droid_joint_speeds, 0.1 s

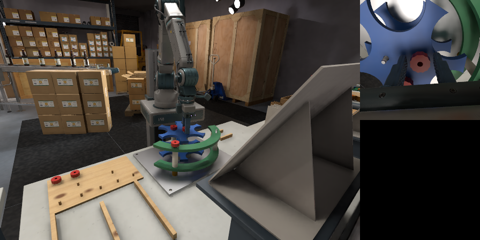R joints 18 20 15 129 -10 31 -73, 435 -31 150, 0 0 -100, 98 -21 0, 43. Torso joints 562. Base. Camera 1098 -338 470, -86 36 -36, 38 93 2

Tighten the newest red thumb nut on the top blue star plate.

[0.47, 0.05, 0.56, 0.02, -0.41, 0.05, -1.88, 0.61, 0.000, 0.000, 0.000, 0.00]
